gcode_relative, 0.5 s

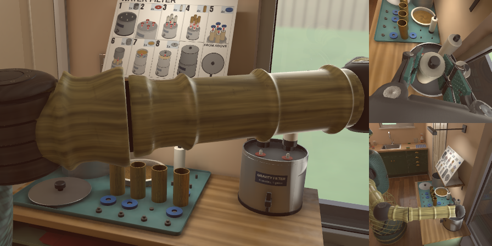R 880 -503 314, 15 73 -67, 98 -21 -1, 42. Base. Camera -293 -593 631, 89 33 -30, 36 -93 3

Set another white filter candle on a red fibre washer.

G91 G1 X1.4 Y-0.2 Z-34.9 A0.2 B0.2 C0.0 S29.7
